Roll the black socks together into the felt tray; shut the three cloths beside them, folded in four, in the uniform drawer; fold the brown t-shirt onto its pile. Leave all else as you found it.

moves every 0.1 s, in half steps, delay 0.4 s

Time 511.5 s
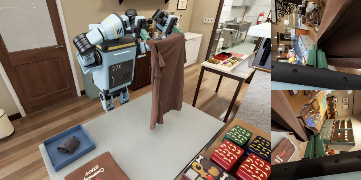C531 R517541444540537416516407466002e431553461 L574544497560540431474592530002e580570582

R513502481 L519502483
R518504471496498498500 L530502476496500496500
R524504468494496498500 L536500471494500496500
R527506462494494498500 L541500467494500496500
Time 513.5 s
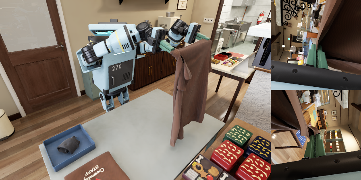C531 R542546412553520418511402483002e441564458 L605547466563520425487598515002e577579571

R515504483496498498500 L515504483496500498500
R507502490
L502500500
hold
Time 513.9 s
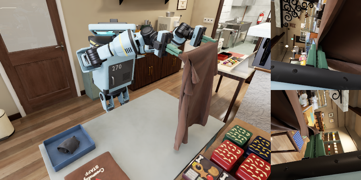C531 R549547404556515418508401487002e448568459 L612548459565515425490599512002e574580565

hold
hold
hold
hold
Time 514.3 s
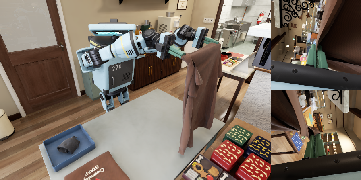C531 R550547403556514419508401488002e448568459 L613549457565514425491599511002e574581564

hold
hold
hold
hold
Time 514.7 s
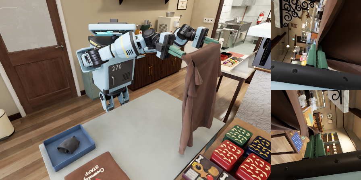C531 R550547403556514419508401488002e448568459 L613549457565514425491599511002e574581564

hold
hold
hold
hold
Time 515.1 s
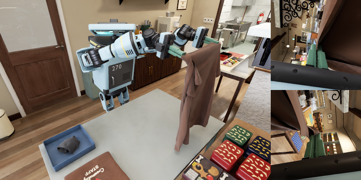C531 R550547403556514419508401488002e448568459 L613549457565514425491599511002e574581564

hold
hold
hold
hold
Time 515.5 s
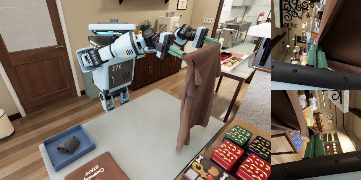C531 R550547403556514419508401488002e448568459 L613549457565514425491599511002e574581564

hold
hold
hold
hold
